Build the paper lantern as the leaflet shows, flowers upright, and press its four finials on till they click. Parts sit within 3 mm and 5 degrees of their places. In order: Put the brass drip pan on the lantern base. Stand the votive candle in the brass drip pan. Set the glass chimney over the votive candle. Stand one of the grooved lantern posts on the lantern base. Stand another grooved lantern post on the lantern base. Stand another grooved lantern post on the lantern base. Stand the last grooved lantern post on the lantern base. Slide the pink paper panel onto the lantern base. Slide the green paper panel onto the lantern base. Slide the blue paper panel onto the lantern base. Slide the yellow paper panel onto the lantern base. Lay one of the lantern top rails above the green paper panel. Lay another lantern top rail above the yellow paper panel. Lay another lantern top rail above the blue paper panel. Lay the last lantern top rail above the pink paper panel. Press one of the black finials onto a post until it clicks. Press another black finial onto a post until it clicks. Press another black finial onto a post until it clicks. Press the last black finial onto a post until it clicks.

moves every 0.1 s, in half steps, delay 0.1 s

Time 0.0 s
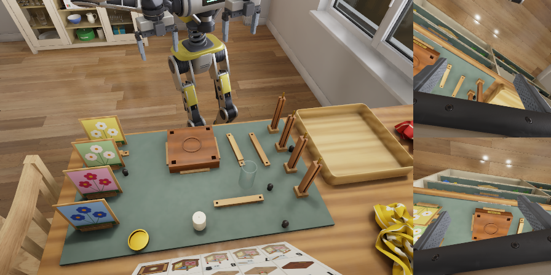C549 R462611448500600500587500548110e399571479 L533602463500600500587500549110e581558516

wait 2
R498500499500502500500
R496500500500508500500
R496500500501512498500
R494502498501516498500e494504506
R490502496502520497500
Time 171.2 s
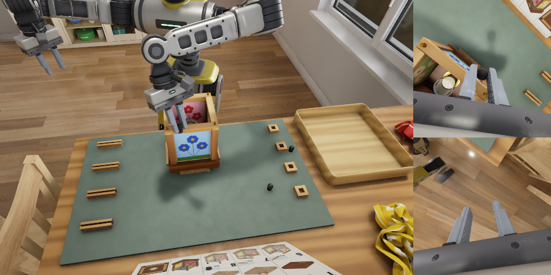C549 R376614428500600500440500420034e347585489 L483619367521594472420500440017e538561409

L469506519500498500500
L487510509
L496504502
hold
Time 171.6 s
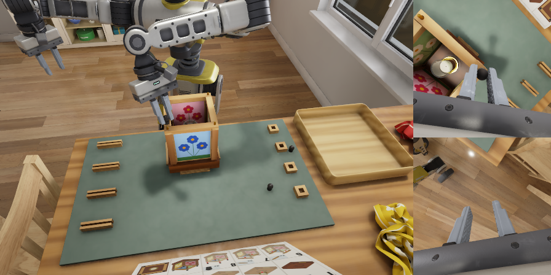C549 R376614428500600500440500420034e347585489 L475618372522594473421500439017e531560409

hold
L501502498
L501506498
L500508500
L500510500
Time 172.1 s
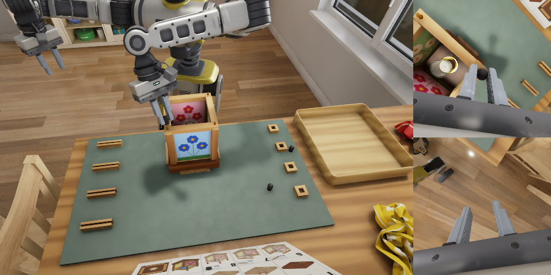C549 R376614428500600500440500420034e347585489 L475619371521594473421500439017e531560409

L500512500
L500512500
L500510500
L500510500
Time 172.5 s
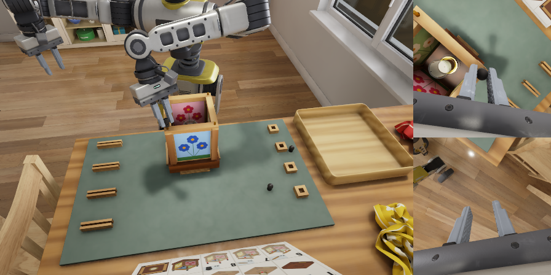C549 R376614428500600500440500420034e347585489 L475621371521594473421500439017e531561408

L500510500
hold
L500502500
hold
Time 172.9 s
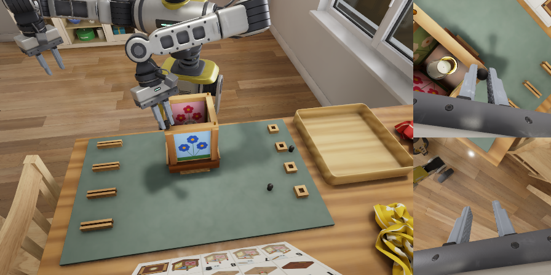C549 R376614428500600500440500420034e347585489 L475623372521594473421500439017e531562408

hold
L501504498
L501508498
L500512500
L500516500
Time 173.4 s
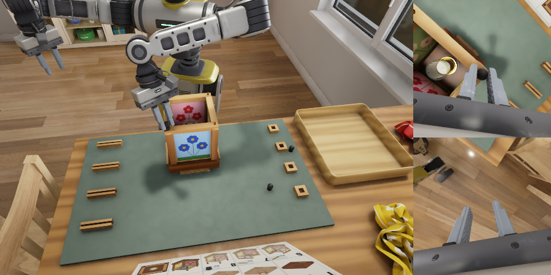C549 R376614428500600500440500420034e347585489 L475624371521594473421500439017e531562408

L500520500500500500500
L502524501
L502524501
hold
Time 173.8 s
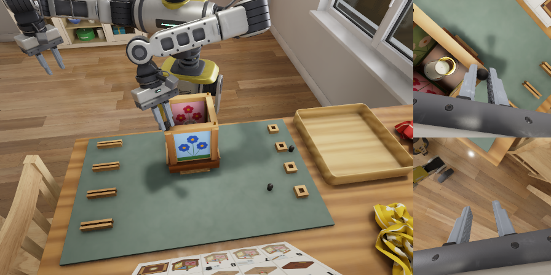C549 R376614428500600500440499420034e347585489 L475625371521593471421499439018e531563408

L503512499
L501508498
L500506500
hold
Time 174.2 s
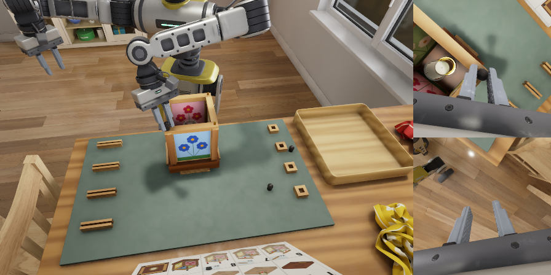C549 R376614428500600500440500420034e347585489 L475625371521594472421499439017e531563408

L502506501
hold
L500500500500500500500
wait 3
L500500500500500500517
hold
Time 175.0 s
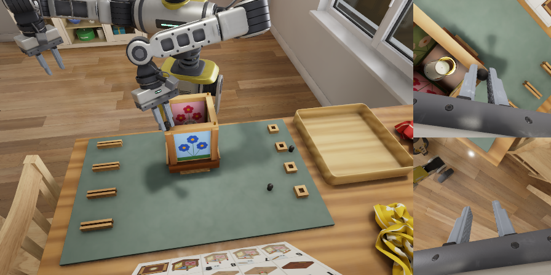C549 R376614428500600500440500420034e347585489 L475625371521594472421499439017e531563408

hold
hold
hold
L500488500
L502470501503500499500
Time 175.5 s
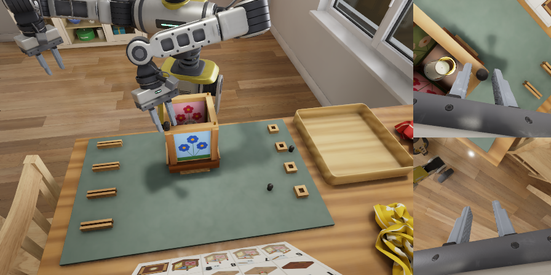C549 R376614428500600500440500420034e347585489 L475625371521594472421499439034e531563408

L508456498
L519454496502498501506
L548476488504494505500
L577502480507492507500
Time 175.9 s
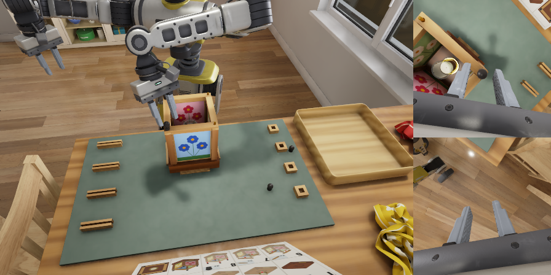C549 R376614428500600500440500420034e347585489 L477617371521594473421500438040e533560409

L599524475509492508500
L607532473512490507500
L609534474512490507500
L607532473509490508500
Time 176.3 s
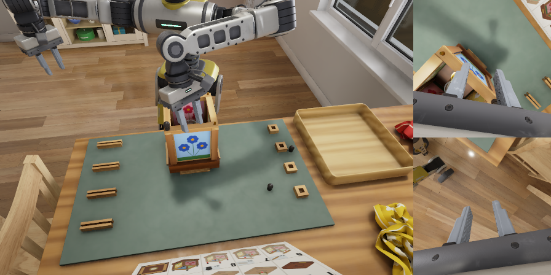C549 R376614428500600500440500420034e347585489 L496620366517597481426500433040e550564410

L607532473508490510500
L607532473510490511500e565528524
L607534473511490509500
L605538472509490508500
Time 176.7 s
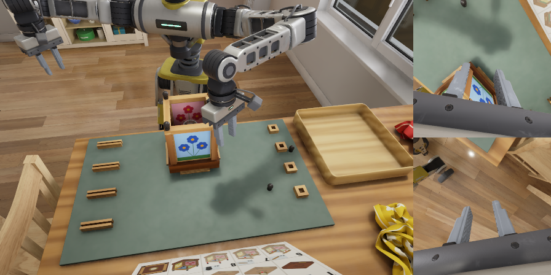C549 R376614428500600500440500420034e347585489 L520627360511599489431500428040e567571415

L601550474508490510500
L596558475506490509500
L585574478507492507500
L573588482506492506500
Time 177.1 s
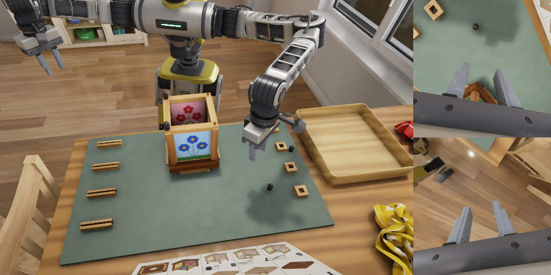C549 R376614428500600500440500420034e347585489 L542637355504600496436500423040e576579419

L555598485504494505500
L537602490
L519586496499498502500e495528490
L508560498
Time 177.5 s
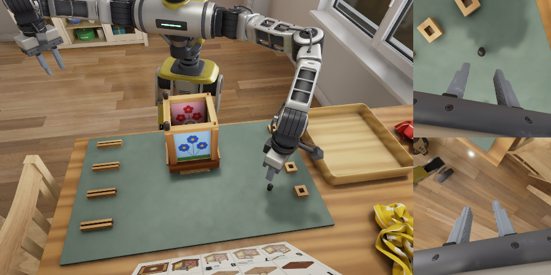C549 R376614428500600500440500420034e347584489 L554658352500600500439501420040e577588418

L501530498
L500510500500500500500
hold
L498498499
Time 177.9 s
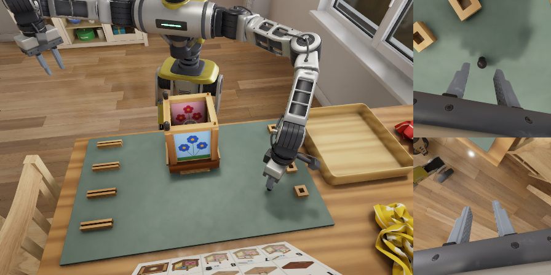C549 R376614428500600500440500420034e347584489 L555666351500600500440500420040e576591417

L498500499
L500512500
L500524500
L499534502
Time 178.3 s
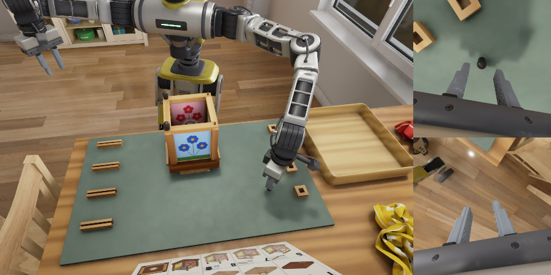C549 R376614428500600500440500420034e347584489 L555668351500600500440500420040e576591417

L499538502
L500532500
L500522500
L500512500
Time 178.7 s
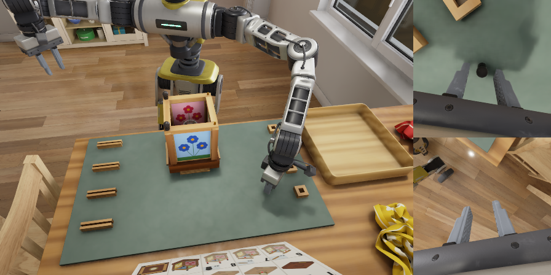C549 R376614428500600500440500420034e347584489 L555675351500600500440500420040e575594416

hold
hold
L500500500500500500460
hold
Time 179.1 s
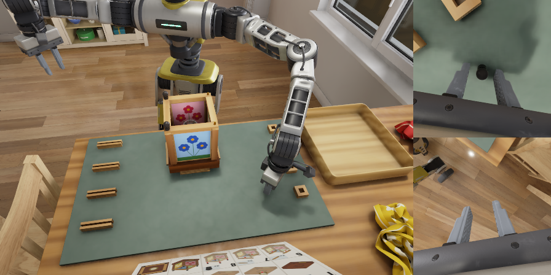C549 R376614428500600500440500420034e347584489 L555676351500600500440500420040e575595416

hold
hold
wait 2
L500480500
L496458502
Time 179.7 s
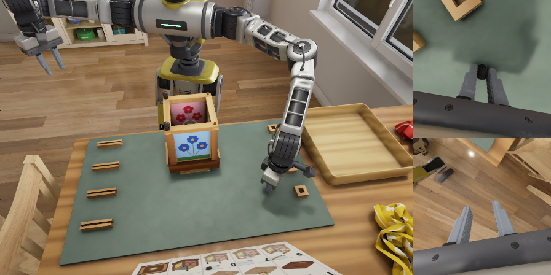C549 R376614428500600500440500420034e347584489 L555676351500600500440500420017e575595416

L479434511
L459418524
L441412534
L431414539e504458509
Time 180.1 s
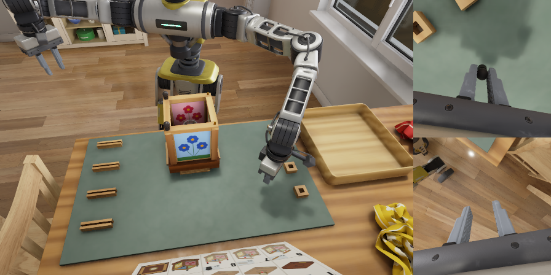C549 R376614428500600500440500420034e347584489 L551663354500600499440499420017e577589419

L425414540
L424414542
L424414542
L426414543
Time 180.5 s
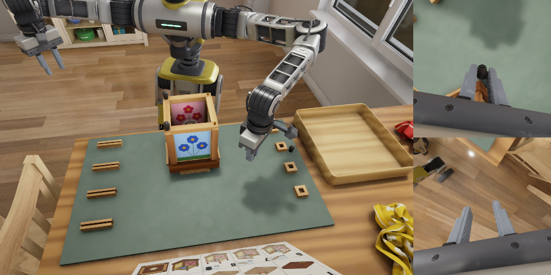C549 R376614428500600500440500420034e347585489 L535644362500600499440499420017e578581420

L426414543
L427416541
L432424537e466458490
L442440532e468460494
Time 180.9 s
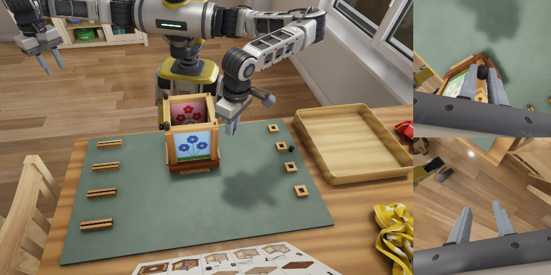C549 R376614428500600500440500420034e347585489 L519626371500600499440500420017e573573419

L457470523
L474496515
L489506507
hold
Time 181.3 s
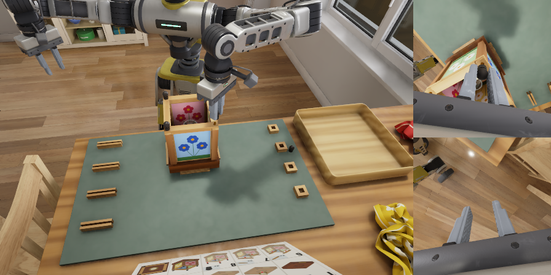C549 R376614428500600500440500420034e347585489 L509618377500600500440500420017e568568418

hold
hold
L501502498
L501506498
L500510500
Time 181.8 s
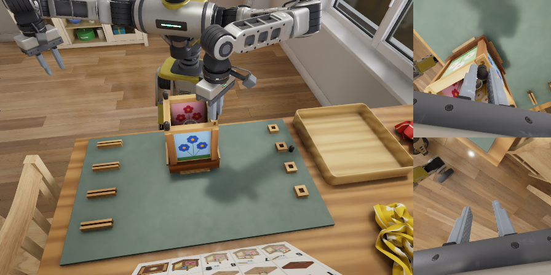C549 R376614428500600500440500420034e347585489 L509618377500600500440500420017e568568418

L500512500
L500512500
L500510500
L500510500
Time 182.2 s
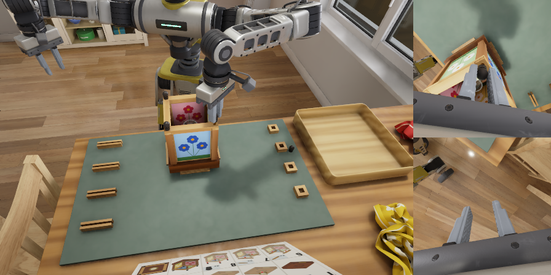C549 R376614428500600500440500420034e347585489 L509621377500600500440500420017e568569418

L500512500
L500510500
hold
hold
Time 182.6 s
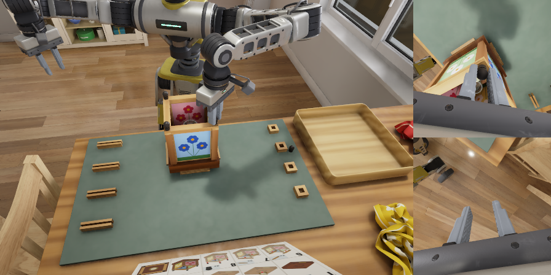C549 R376614428500600500440500420034e347585489 L509623377500600500440500420017e569569417

hold
L500504500
L500508500
L500512500
L500516500
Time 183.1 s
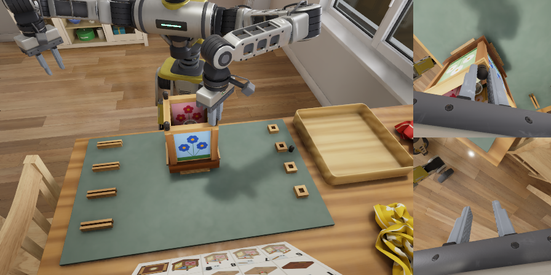C549 R376614428500600500440500420034e347585489 L509624377500600500440500420017e569570417

L500522500
L501526498
hold
hold
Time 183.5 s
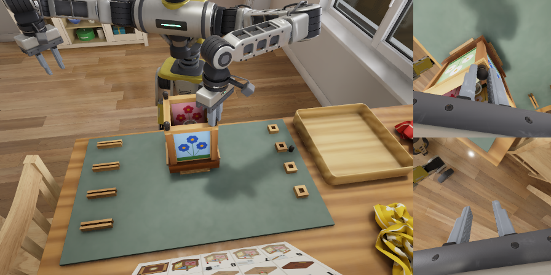C549 R376614428500600500440499420034e347585489 L509624377499600499440499420018e569570417

L502516501
L502510501
hold
hold
hold
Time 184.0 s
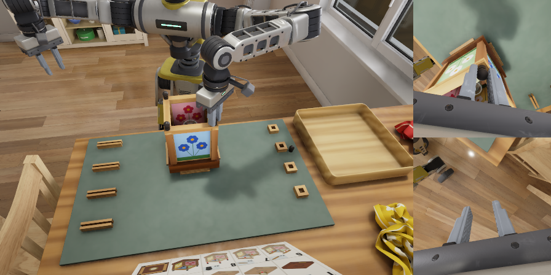C549 R376614428500600500440500420034e347585489 L509624377500600499440499420017e569570417

L501500498500500500500
hold
hold
hold
L500500500500500500517
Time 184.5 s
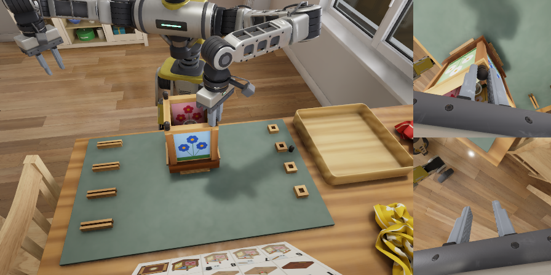C549 R376614428500600500440500420034e347585489 L509624377499600499440499420017e569570417

hold
hold
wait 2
L500496500
L500488500501500498500
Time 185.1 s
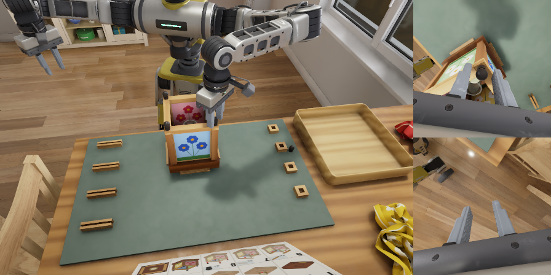C549 R376614428500600500440500420034e347585489 L509624377499600499440499420034e569570417

L499470502
L499456502
L502456501
L502464501
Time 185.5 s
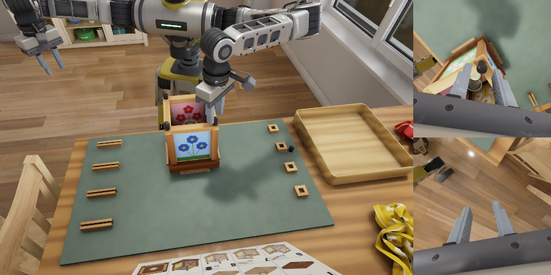C549 R376614428500600500440500420034e347585489 L509619377500600500440500420034e568568418

L500480500
hold
L500500500
L500500500
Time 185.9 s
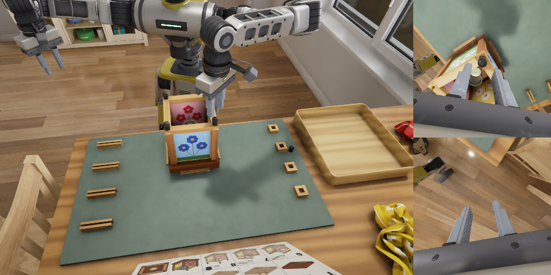C549 R376614428500600500440500420034e347585489 L509614377500600500440500420034e568567418

hold
B500500506
B500500519
L503500499 B500500536
B500500551
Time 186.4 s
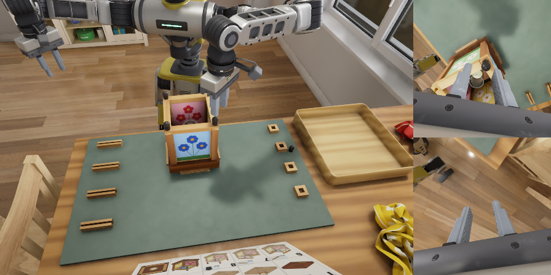C549 R379614424500600500443500418034e348585486 L513614378500600500443500418034e569567420

R503500499 B500500562
L502500501 B500500567
R501500498 B500500566
B500500561
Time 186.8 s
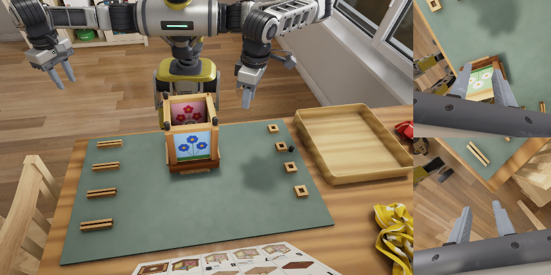C549 R395614407500600500459500409034e352585463 L536614387500600500460500409034e582567438

B500500551
B500500537
R499500502 L498500499 B500500520
hold
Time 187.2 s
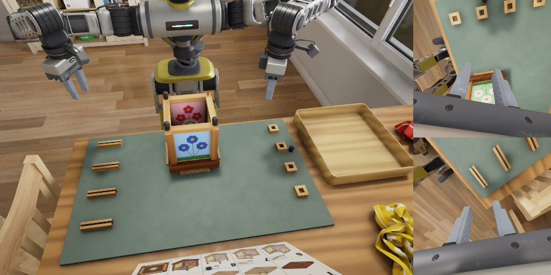C549 R409614396500600500472500404034e359585444 L551614396500600500473500404034e591567455

R496500502 L497500498
R497500501
hold
hold
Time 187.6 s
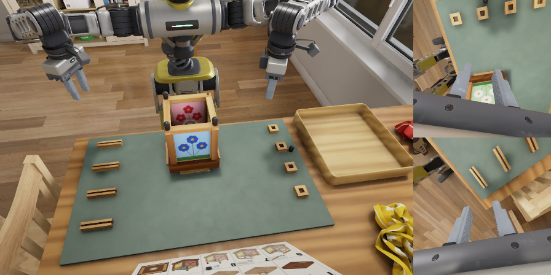C549 R408614397500600500472500404034e360585443 L550614396500600500473500404034e591567456

R500500500 L513508499500502500506
L525520497
L542550493500504500500
L555582492500506500500
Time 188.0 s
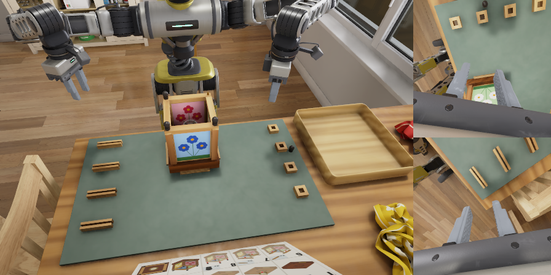C549 R408614397500600500472500404034e360585443 L554617396500600500471500404040e592568456

L562602492500506500500
L565608491500506500500
L565608491500506500500
L565608491500506500500e514538509
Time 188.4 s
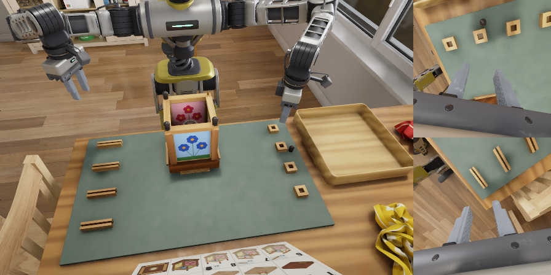C549 R409614397500600500472500404034e360585443 L568639394500600500467500406040e597578459

L565606491500506500500
L559600492498506499500
L541580495
L521556497
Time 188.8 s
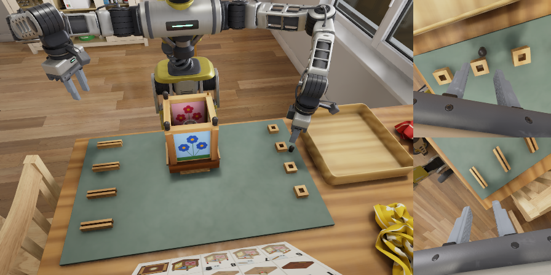C549 R409614396500600500472500404034e360585443 L580659392500600501463501407040e599587459

L508528498
hold
hold
hold
hold
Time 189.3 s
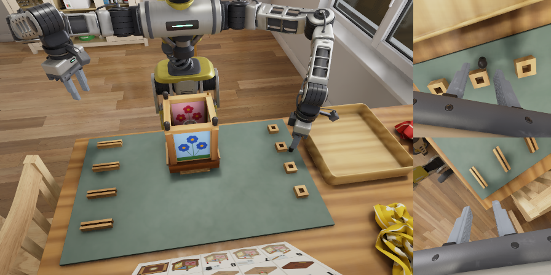C549 R409614397500600500472500404034e360585443 L583666392500600500463500407040e599590459

hold
hold
L498500499
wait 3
L500514500
L500528500
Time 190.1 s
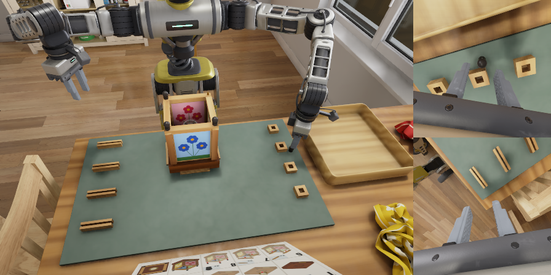C549 R409614396500600500472500404034e360585443 L582667392500600500463500407040e599590459

L500536500502502501500
L500536500
L500530500
L500520500
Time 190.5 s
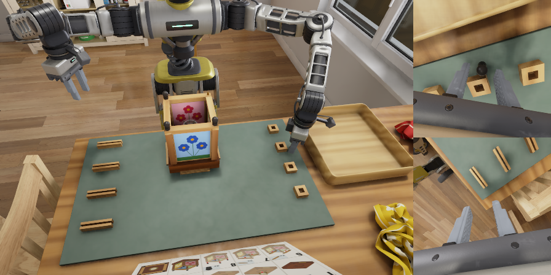C549 R409614396500600500472500404034e360585443 L582674392500600501462501407040e598592457

L500510500
hold
hold
L500500500498500499460
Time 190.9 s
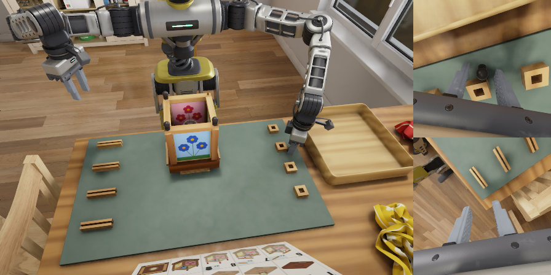C549 R409614396500600500472500404034e360585443 L582676392500600501462501407040e598594456

hold
hold
hold
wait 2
L500482500
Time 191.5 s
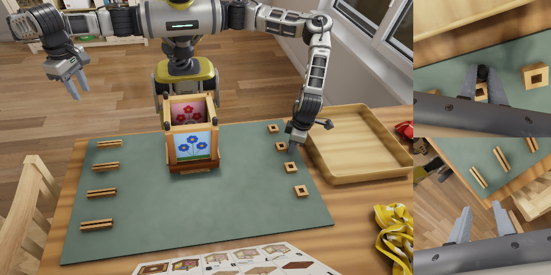C549 R409614396500600500472500404034e360585443 L582676392500600500462500407017e598593457

L497462501
L475442506500502500500e504472509
L450432511502504501500e503466511
L427430518502506501500e498466503
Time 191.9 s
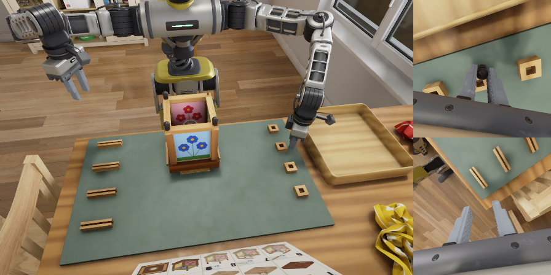C549 R409614396500600500472500404034e360585443 L580669392500600500462500408017e599590458

L412434523502508501500
L406434526500510500500
L404436525500510500500
L404436525502510501500
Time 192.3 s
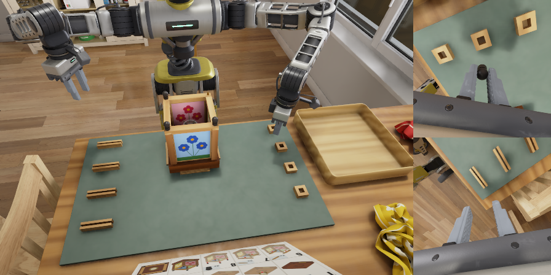C549 R409614396500600500472500404034e360585443 L563654397500600500456500410017e598583458

L405436523502510501500
L405436523500508500500e467458470
L404436525500508500500e461454468
L404436525502510501500
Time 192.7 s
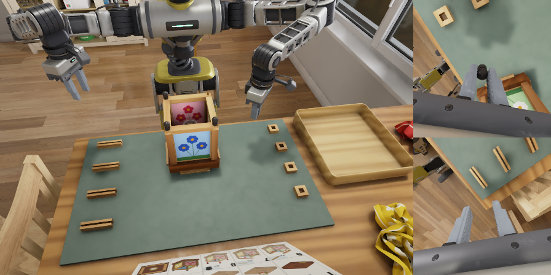C549 R409614396500600500472500404034e360585443 L542640402500600500450500413017e592576453

L407436524502510501500
L407436524500510500500
L407438524500508500500
L413444521502508501500
